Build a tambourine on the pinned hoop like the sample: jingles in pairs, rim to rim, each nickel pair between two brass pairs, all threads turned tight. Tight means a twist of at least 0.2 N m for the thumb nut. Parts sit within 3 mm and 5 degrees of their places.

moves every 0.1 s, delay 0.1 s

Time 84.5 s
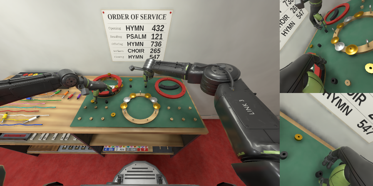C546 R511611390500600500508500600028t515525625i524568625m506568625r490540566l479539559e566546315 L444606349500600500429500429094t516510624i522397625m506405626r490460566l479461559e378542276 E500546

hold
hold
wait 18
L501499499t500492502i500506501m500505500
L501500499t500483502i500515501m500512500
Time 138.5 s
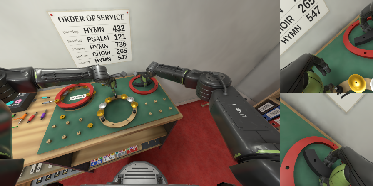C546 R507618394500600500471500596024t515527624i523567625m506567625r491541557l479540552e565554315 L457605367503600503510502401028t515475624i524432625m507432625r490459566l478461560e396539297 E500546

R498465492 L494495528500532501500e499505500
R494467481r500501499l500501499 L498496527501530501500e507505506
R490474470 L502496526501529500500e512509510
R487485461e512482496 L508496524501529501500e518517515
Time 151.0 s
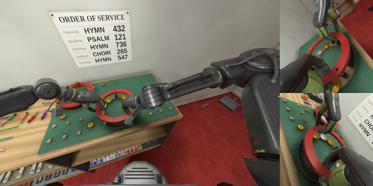C546 R487603319500600506421496561021t516529623i523565625m506565625r490543556l478542551e580532310 L444602323501600506411504455022t514471623i524434625m507433625r490458556l478459551e369549257 E500546

L501498499
hold
R501499499
R502499499
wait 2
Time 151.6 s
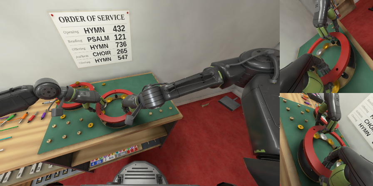C546 R487603319500600506421496561021t516529623i524565625m506565625r490543556l478542551e580532310 L444602323501600506411503455022t514471623i524434625m507433625r490458556l478459551e369549257 E500546

hold
R500504502502499499500 L499504500501499500500
R500509504503498498500 L498510501502498499500
R500509503 L499510500
R501506500 L500506500
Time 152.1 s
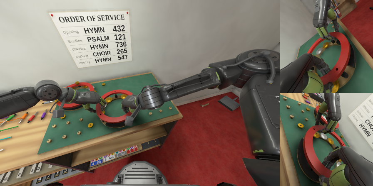C546 R487606320501600508420496560021t516529623i524565625m506565625r490543556l478542551e579534310 L443604324502600507412505454022t515470623i524433625m507433625r490458556l478459551e369549257 E500546

R501504499t499517495i499492498 L501503499501500500500
R501503499 L501502499
R501503499 L500503499
R501503499 L500503499
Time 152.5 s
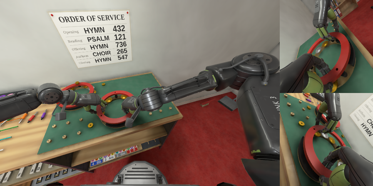C546 R487608320502600508420496560021t515529623i523565625m506565625r490543556l478542551e579536311 L443607324502600508412505453022t515470623i524434625m507433625r490458556l478459551e369550256 E500546

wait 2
L501499499
hold
R501500500
R501501500 L501500499500500500500
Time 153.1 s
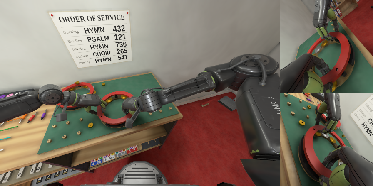C546 R487609320502600508420496560021t515529623i523566625m506565625r490543556l478542551e579537311 L443608324502600508412505453022t515470623i524433625m507433625r490458556l478459551e369550257 E500546

R501503499499500500500 L501502500499500500500
R501504499498500500500 L501504500498500500500
R501504499498499500500 L501504499498500500500
R501503499498499501500 L501503499498500500500
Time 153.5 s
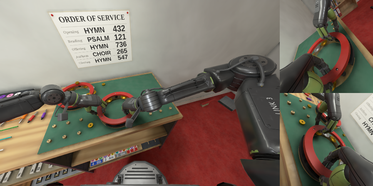C546 R487611320502600507420497560021t515529623i523566625m506565625r490543556l478542551e579538311 L443610324502600506412504453022t515470623i524433625m507433625r490458556l478459551e369550258 E500546

R501503500498500501500 L501502499
R501502500 L501502499
R501501499 L500501499
L500500499
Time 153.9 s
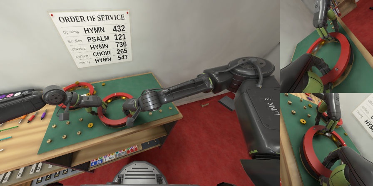C546 R487613321501600504420499559021t515529624i523565625m506565625r490543556l478542551e579539311 L443611324502600504412503453022t515471623i524434625m507433625r490458556l478459551e369551258 E500546

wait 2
Lt501489497i499507498m499507497r500499500
Lt500496499i500502499m500503499
Lt500501500i500499500m500499500r500501500
Lt500503500i500497500m500497500r500501500
L501499499t500505500i500495500m500495500
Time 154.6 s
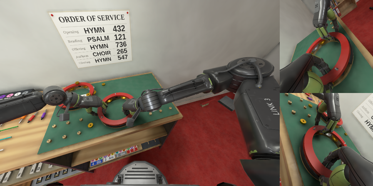C546 R487613320501600504420498559021t515529623i523566625m506565625r490543556l478542551e579539311 L443612324502600504412504453025t515472623i524432625m507432625r490458556l478459551e369551258 E500546

Lt500510501i500491500m500491500r500501504l500500503
Li500494500m500494500l500501503
Lr500501507l501502506
Ll500501503
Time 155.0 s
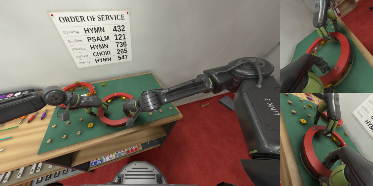C546 R487613320501600504420498559021t515529624i523565625m506565625r490543556l478542551e579539311 L443612324502600504412504453043t515481624i524424625m507424625r491459560l478459554e369551258 E500546

Lr500500504l500500503
L501498499l500500502
L501491500r500500502l501501503
L500484504500499500500
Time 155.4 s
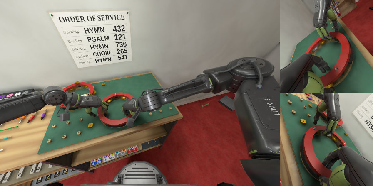C546 R487613320501600504420498559021t515529624i523565625m506565625r490543556l478542551e579539311 L443611324502600504412504453044t515482624i524424625m507424625r491459565l478460558e369551258 E500546

L497483516499494500500
L493485529499488500500
L491490539499485500500
L490495545500483501500
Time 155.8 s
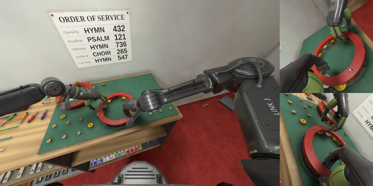C546 R487613321501600504420498559021t515529624i523565625m506565625r490543556l478542551e579539311 L441605333502600503418503442044t515482624i524424625m507424625r491460566l479461560e370549261 E500546

L490498546500482501500e511496525
L489499547500482500500e513493526
Re497496500 L488499547500482500500e515495527
L489499546500482501500
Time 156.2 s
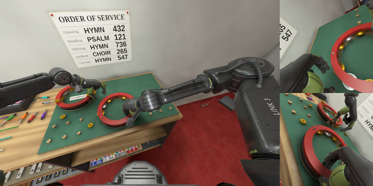C546 R487613320501600504420498559021t515529624i523565625m506565625r490543556l478542551e579539311 L436604354501600502437502423044t515482624i524424625m507424625r491460566l479461560e375547272 E500546

L489499547500482501500
L489499547500482501500
L489501547500482501500
L489504545500482501500e527499530
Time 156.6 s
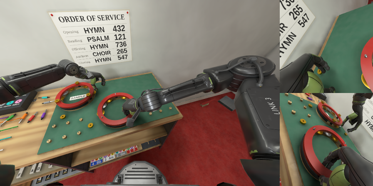C546 R487613320501600504420498559021t515529624i523565625m506565625r490543556l478542551e579538311 L430604375501600500460501408044t515482624i524424625m507424625r491460566l479461560e383547284 E500546

L490509541500484501500
L492512535500486501500
L494513525500489501500
L497509515501492501500
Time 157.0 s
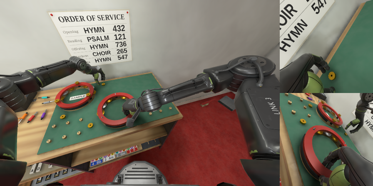C546 R487613320501600504420498559021t515529624i523565625m506565625r490543556l478542551e579538311 L426609392501600499482499402044t515482624i524424625m507424625r491460566l479461560e395548296 E500546

L499504506
L500501501
L501499499500500500500
hold
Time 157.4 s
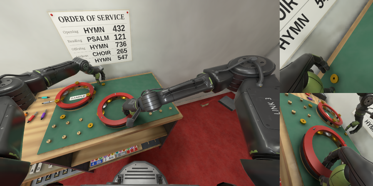C546 R487613320501600504420498559021t515529624i523565625m506565625r490543556l478542551e579538311 L425611395500600499487500401044t515482624i524424625m507424625r491460566l479461560e398550299 E500546

hold
L504500499501500501500
L507502499t501494499i500502500m499503499r500500499l500500499
L506505498t500497500i500503500m500503500r499500500l500499500
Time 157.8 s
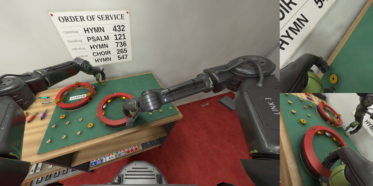C546 R487613320501600504420498559021t515529624i523565625m506565625r490543556l478542551e579538311 L426612395500600500487500401043t515482624i524424625m507424625r491460566l479461560e399550300 E500546

L502509498t501493499m500503499r499500499l500500499
L500510499t500501500i500499500m500499500r500500501l500500501
L501510499i500501500m500500501
L501507499i500501500m500500501
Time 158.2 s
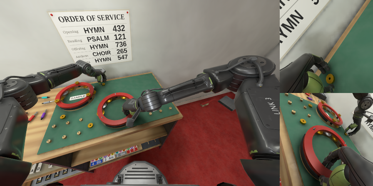C546 R487613320501600504420498559021t515529624i523565625m506565625r490543556l478542551e579538311 L427616395500600500487500401037t515478624i524426625m506426625r490460566l479461560e399552300 E500546

L501504499
Lr500500499
hold
hold
Lt500489501i500511501m500512500
